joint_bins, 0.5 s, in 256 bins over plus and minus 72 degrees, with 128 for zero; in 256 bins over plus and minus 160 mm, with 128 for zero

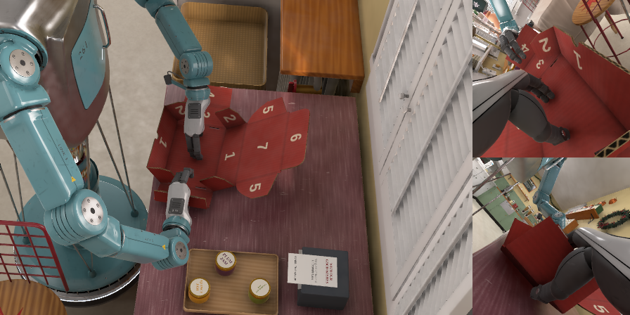R joints 47 45 -96 63 3 63 28, 376 -161 824, 16 71 -69, -9 71 70, 65, tips 15 5 124, 21 85 126, 4 86 126. L joints 32 24 -64 91 52 -47 -42, 381 16 788, 17 -1 -98, -3 100 -2, 62, tips 13 -8 124, 20 -84 125, 4 -87 126. Torso joints 380. Base. Camera 513 -1057 2224, -1 59 -81, 99 11 6

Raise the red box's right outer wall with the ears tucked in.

130 127 129 136 135 133 126 225 128 120 128 128 136 128 128 135 128 128 128 128 128 128 128 128 168 128 128 128 128 128 128 128 128 128 129 128 128 128
